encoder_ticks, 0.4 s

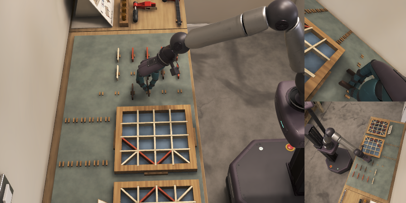R joints 2 30 -9 88 26 25 -30, 662 -55 62, 4 0 -100, 100 3 4, 1, tips 15 39 125, 24 54 126, 7 55 125, -10 40 60, -21 40 55. Torso joints 570. Base. Camera 658 1020 1254, -1 -64 -77, -100 3 -2
2069,2392,1940,3048,2348,2336,1703,1,15,39,125,24,54,126,7,55,125,-10,40,60,-21,40,55,570,0,0,2048

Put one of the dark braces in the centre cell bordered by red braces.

2041,2391,2024,3025,2329,2360,1617,0,17,57,118,22,44,123,6,47,122,-10,41,57,-21,41,53,570,0,0,2048
